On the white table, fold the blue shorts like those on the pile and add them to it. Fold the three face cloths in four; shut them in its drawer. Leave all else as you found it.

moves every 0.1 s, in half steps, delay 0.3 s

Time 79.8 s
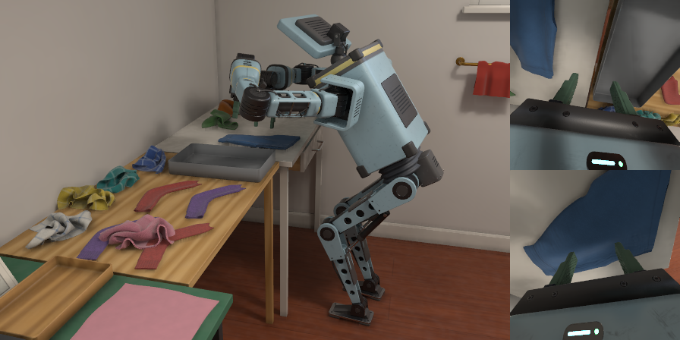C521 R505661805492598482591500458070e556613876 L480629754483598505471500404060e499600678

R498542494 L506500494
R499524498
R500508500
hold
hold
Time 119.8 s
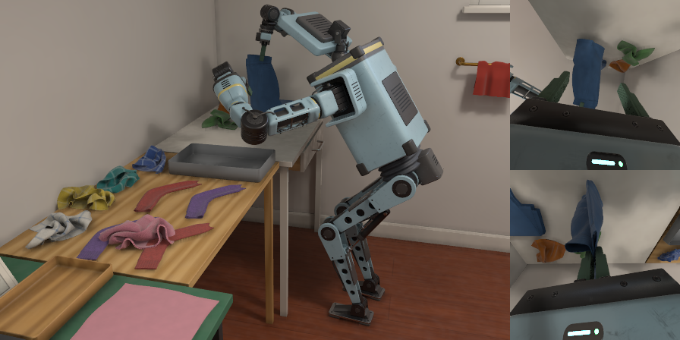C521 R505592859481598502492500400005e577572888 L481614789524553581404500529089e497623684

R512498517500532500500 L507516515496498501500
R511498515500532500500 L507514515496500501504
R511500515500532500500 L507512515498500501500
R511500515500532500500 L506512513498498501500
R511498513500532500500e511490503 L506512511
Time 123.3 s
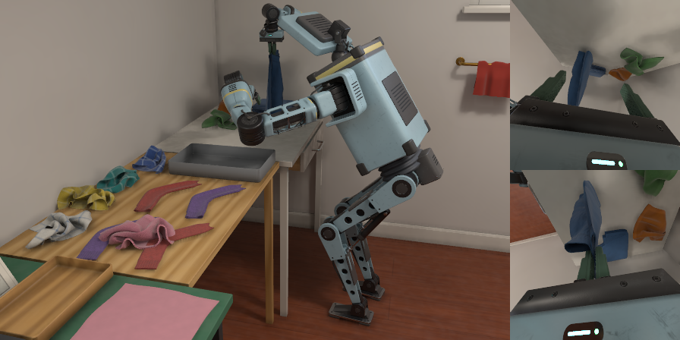C521 R518592881505598519404500527005e584565890 L488627806521558579403500526101e494627694

hold
hold
hold
hold
hold
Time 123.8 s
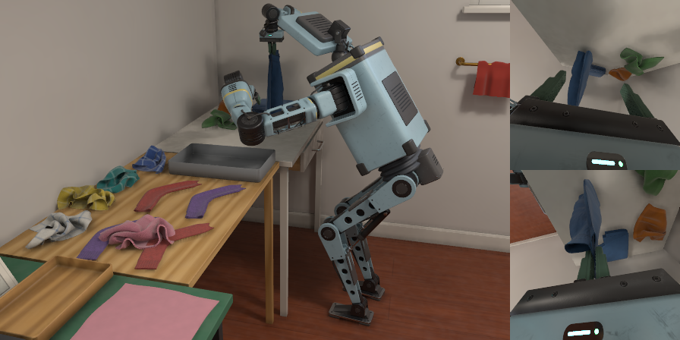C521 R518592881505598519404500527005e584565890 L488627806521558579403500526101e494627694

hold
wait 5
R500500500 L500502500
Re504490499 Le503496497
Re504486501 Le504492494
R500500500e503486503 Le506490494
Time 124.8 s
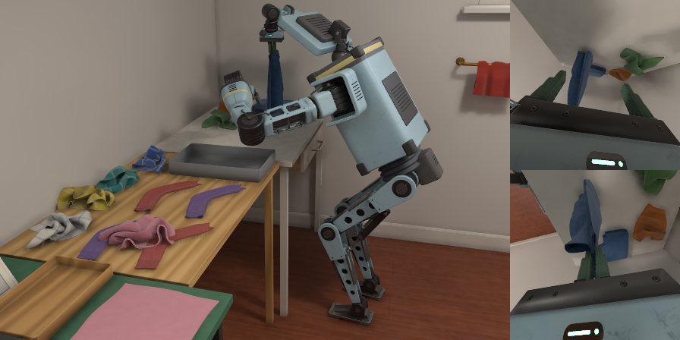C521 R518592881505598519404500527005e584566890 L488627806521558579403500526101e494627694

Re502488506 L502504499e509488495
Re504484507 Le508484493
R498502501e504482507 Le510480492
Re504480507 Le511480494
Re506476506 Le513476494
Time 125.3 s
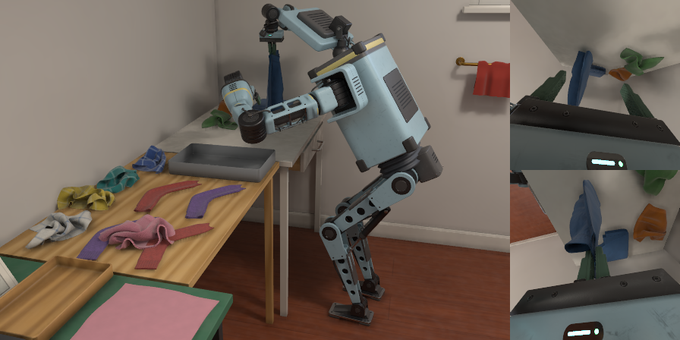C521 R518592881505598519404500527005e586561891 L488627806521558579403499526101e496623693

Re506476504 Le513476494
Re506476504 Le513474494
Re505476503 Le513474496
Re505474503 Le513472496
Re504474501 Le514472498
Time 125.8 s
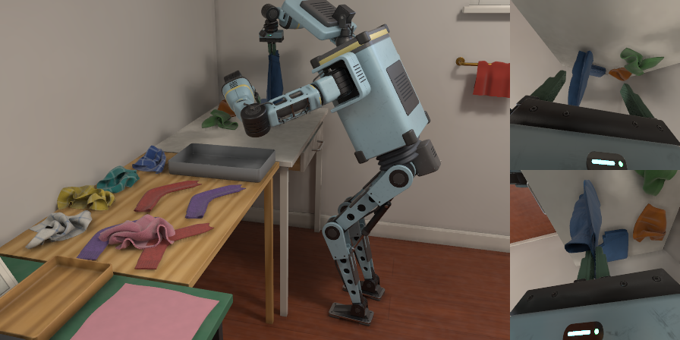C521 R518592881505598519404500527005e587555893 L488627806521558579403500526101e499617691

Re504472499 Le516472497
R500500500e506470498 Le516470497
Re505474496 Le515472499
R500498500e503478495 L501500497e515476499
Re503482495 Le513480500
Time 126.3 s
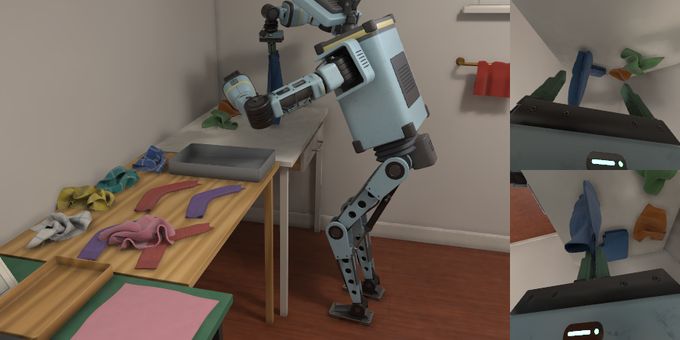C521 R518592881505598519404500527005e588547893 L488627806521558579403499526101e503608691

R500496500
R500498500e501488496 L500500500e504488501
R500496500500502500500 L500498500e504490501
Le502492499
hold
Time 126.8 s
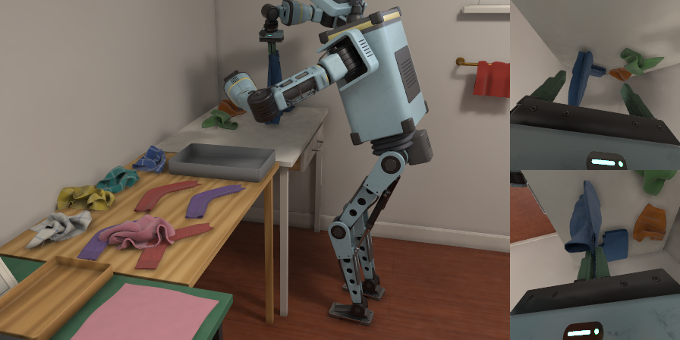C521 R518593881506598519404501527005e589543892 L488628806521558579403500526101e506604691

R500498500
hold
hold
hold
hold
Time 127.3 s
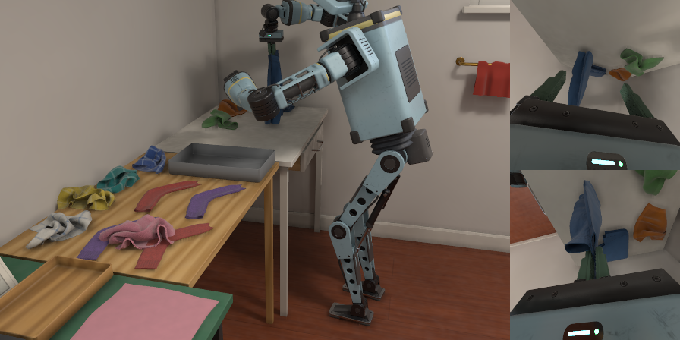C521 R518592881506598519404500528005e589542892 L488627806521558579403500526101e506603691

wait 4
R502498499 L503500501
R504498501 L504500501 B501500501
R509498501 L507498502500502500500 B503500503
R513498502500502500500 L508498504 B504500504
R516500503 L510500505502502499500 B504500505
R520500502500504500500 L515500506500502500500 B505499506
R524498503 L516498505500504500500 B506499507
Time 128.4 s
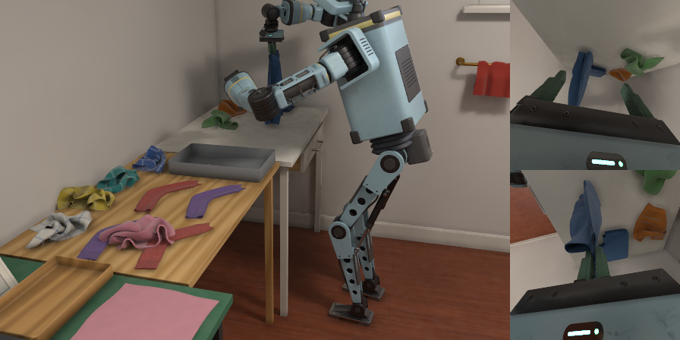C521 R518592881505598519404500527005e589542893 L488627806521558579403500526101e505603691

R525498505500504500500 L515498508 B507499508
R527500504 L518500509500504500500 B508500509
R528498503499504498500 L520500508500504500500 B509500510
R533498504499506498500 L521500508500504500500 B509499510
R535500503500506500500 L524500509500504500500 B509499510
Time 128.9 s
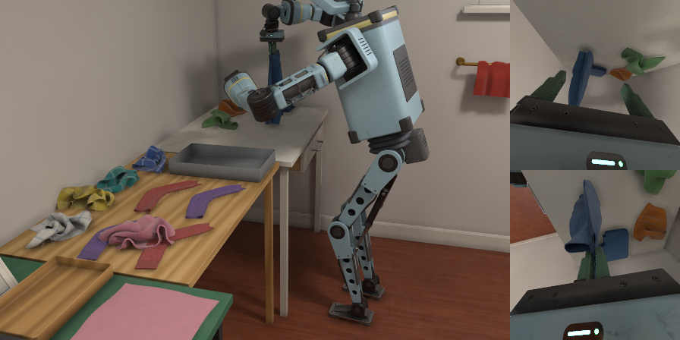C521 R518592881505598519404500528005e588542898 L489627806521558579403500526101e505604691

R538500507 L525500513500504500500 B510499511
R537498505500504500500 L525500511500506500500 B511499512
R535500505499506498500 L524500509500506500500 B511500512
R535500505499506498500e530498513 L524500509500504500500 B510500511
R537498505500506500500e534496514 L526500508500504500500 B510499511
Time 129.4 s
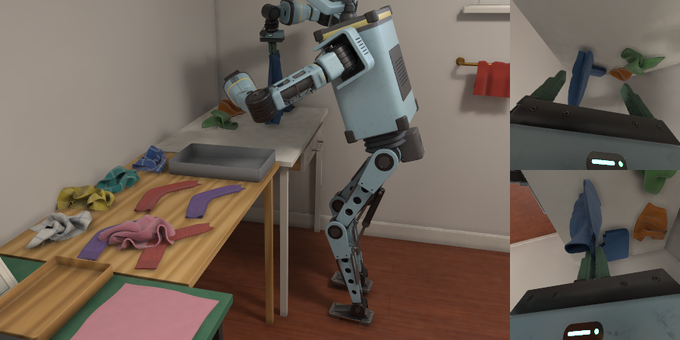C521 R519592881505598519404500527005e585543904 L489627806521558579403500526101e503605690

R539498504 L526498510500506500500 B510499512
R537502505500504500500 L525500511 B510499512
R531498505500506500500 L520498510500504500500 B510499511
R530498503 L521500508500504500500 B509500510
R530498503499504498500 L521500508500504500500 B508500509
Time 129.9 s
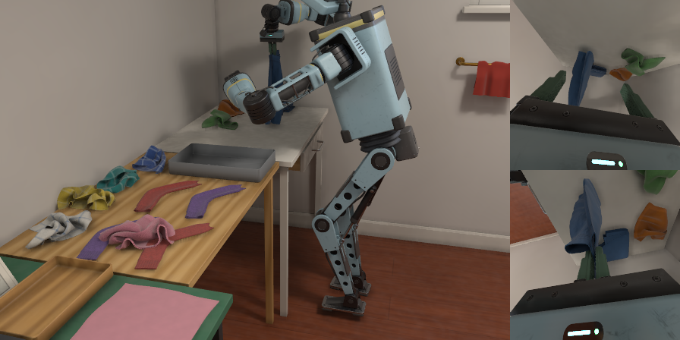C521 R519592881505598519404500527005e582543909 L489627806521558579403500526101e501606690

R530498503500504500500 L519500506500504500500 B508499509
R527500504500504500500 L517500507500504500500 B508499508
R523500505500504500500 L515500508 B507500507
R518500503 L514500504500502500500 B505500506
R517498501500502500500 L511500503500502500500 B504500505
